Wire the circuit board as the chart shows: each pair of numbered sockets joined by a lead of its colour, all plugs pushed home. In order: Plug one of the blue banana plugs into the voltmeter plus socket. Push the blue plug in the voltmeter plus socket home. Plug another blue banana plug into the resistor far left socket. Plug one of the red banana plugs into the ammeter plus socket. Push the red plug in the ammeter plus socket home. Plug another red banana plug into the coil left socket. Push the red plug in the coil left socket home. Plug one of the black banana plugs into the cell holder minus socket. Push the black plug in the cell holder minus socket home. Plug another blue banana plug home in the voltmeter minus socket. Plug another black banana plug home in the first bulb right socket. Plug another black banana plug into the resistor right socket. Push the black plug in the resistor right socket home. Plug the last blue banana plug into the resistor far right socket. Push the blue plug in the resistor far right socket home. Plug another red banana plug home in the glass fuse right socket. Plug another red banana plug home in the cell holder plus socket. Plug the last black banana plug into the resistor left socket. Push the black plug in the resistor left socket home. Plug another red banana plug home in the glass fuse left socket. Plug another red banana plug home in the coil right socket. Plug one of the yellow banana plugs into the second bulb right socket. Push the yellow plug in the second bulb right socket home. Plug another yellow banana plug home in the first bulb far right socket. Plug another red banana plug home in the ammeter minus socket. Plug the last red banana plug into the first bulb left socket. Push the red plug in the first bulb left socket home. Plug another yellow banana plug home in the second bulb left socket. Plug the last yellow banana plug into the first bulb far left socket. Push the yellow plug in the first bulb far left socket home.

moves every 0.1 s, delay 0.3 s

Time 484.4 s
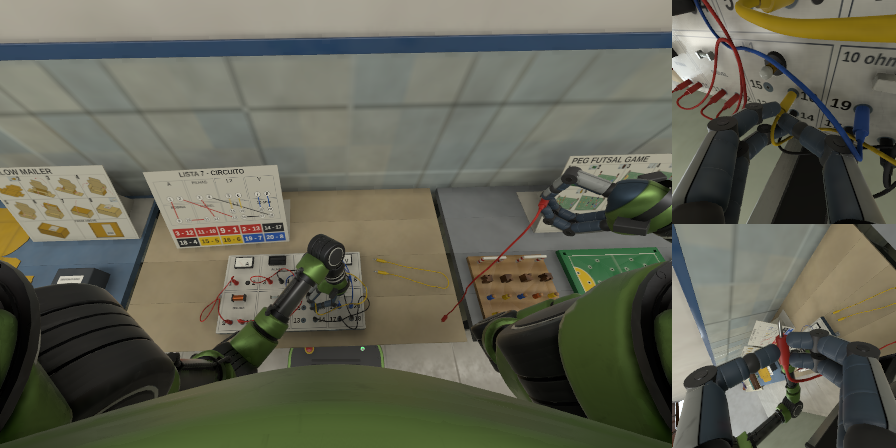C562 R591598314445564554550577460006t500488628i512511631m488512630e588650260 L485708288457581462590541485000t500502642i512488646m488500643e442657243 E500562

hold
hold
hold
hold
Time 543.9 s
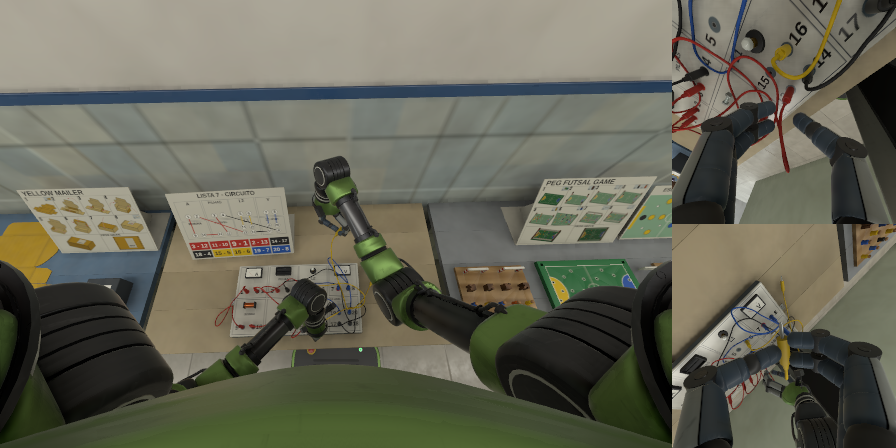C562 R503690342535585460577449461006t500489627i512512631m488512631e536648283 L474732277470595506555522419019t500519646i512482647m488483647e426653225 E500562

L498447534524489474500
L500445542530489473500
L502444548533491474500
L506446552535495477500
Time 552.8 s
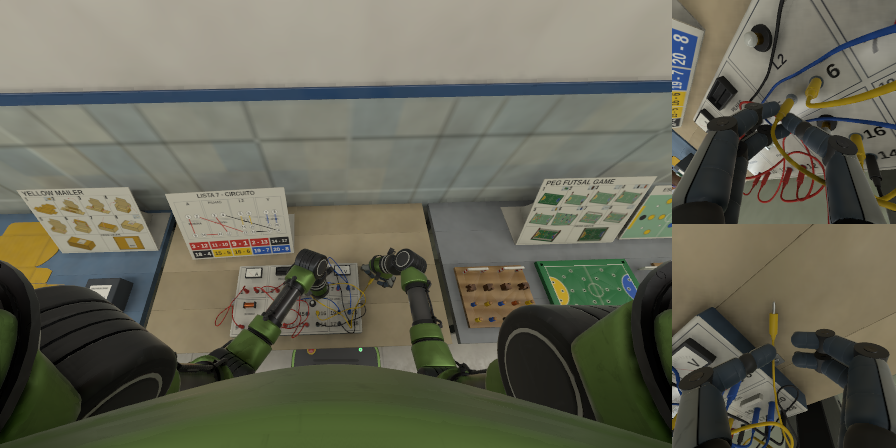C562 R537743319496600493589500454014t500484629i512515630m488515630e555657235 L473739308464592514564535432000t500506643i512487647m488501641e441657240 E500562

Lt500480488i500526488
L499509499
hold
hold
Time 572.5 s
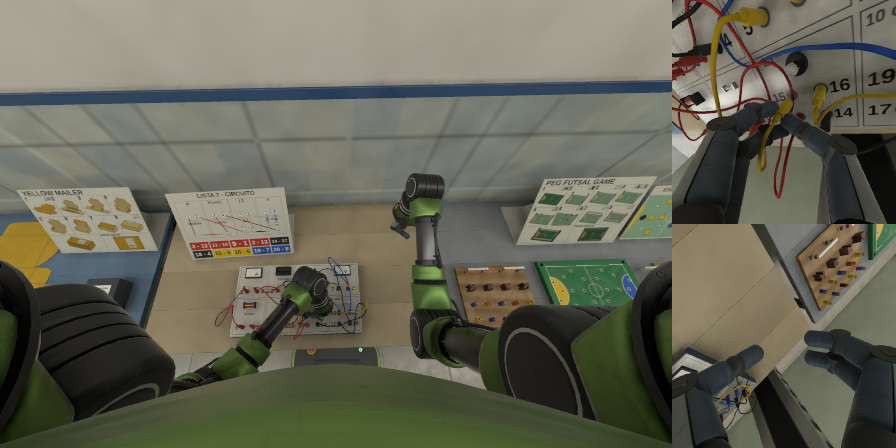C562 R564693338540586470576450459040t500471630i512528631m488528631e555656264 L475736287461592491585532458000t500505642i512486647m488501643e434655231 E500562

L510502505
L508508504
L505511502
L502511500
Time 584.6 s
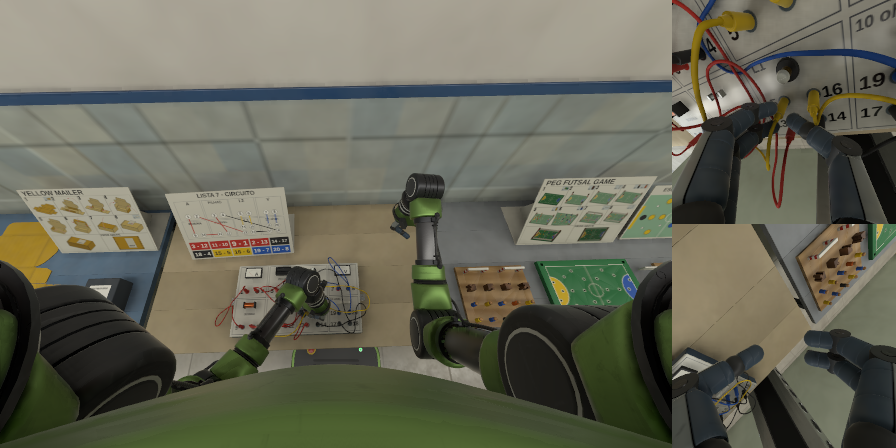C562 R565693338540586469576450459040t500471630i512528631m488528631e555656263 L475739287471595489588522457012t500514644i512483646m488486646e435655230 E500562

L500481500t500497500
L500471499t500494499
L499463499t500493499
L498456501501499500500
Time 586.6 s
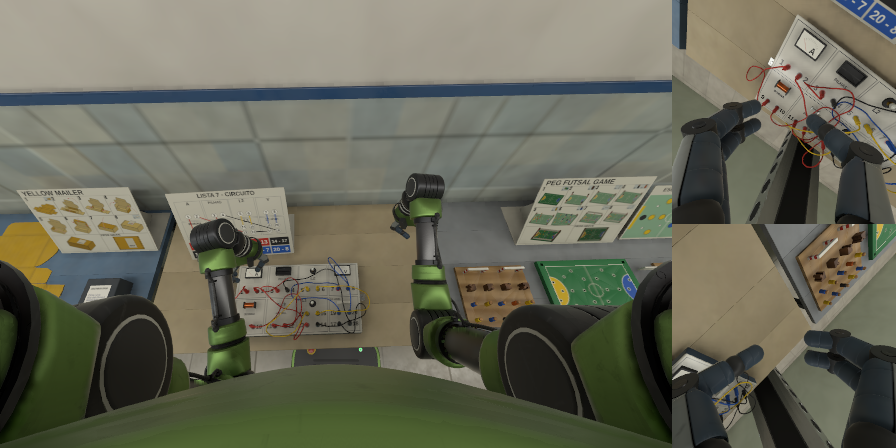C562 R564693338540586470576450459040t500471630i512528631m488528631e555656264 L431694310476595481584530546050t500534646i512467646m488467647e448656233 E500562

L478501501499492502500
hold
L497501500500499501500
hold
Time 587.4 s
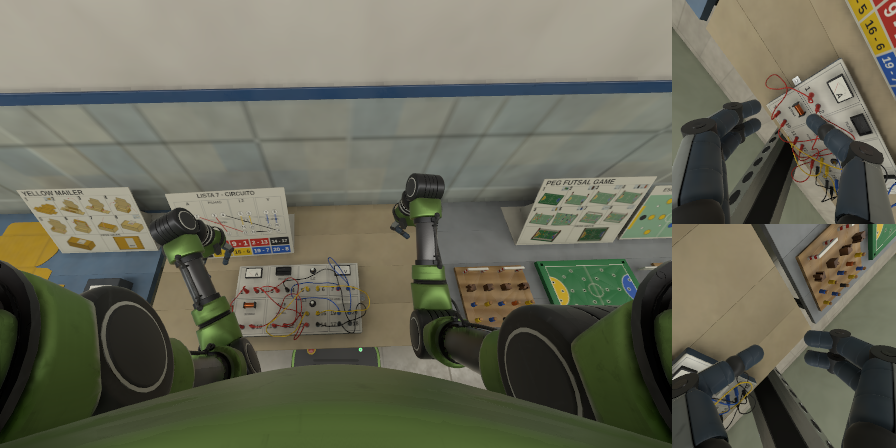C562 R564693338540586469576450459040t500471630i512528631m488528631e555656264 L406694314483593469560535572050t500534646i512467646m488467647e445657245 E500562

hold
hold
hold
hold
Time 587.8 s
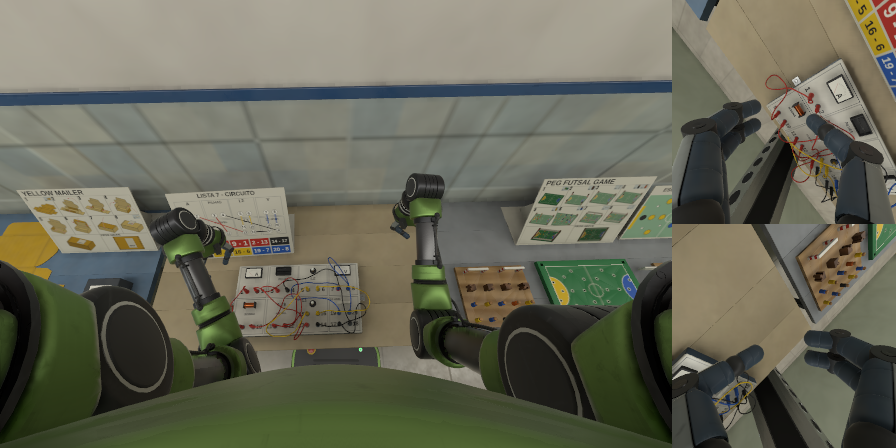C562 R565693338540586469576450459040t500471630i512528631m488528631e555656264 L406695314482593469560535572050t500534646i512467646m488467647e445657245 E500562

hold
hold
hold
hold
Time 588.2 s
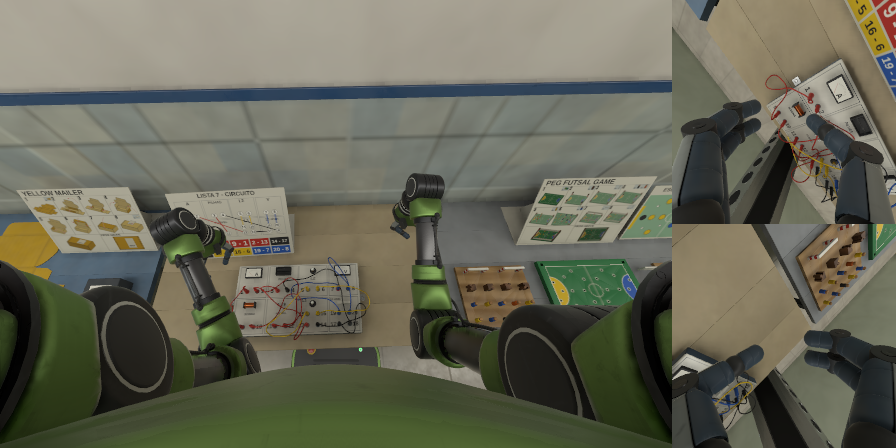C562 R565693338540586469576450459040t500471630i512528631m488528631e555656264 L406695314482593469560535572050t500534646i512467646m488467647e445657245 E500562

done
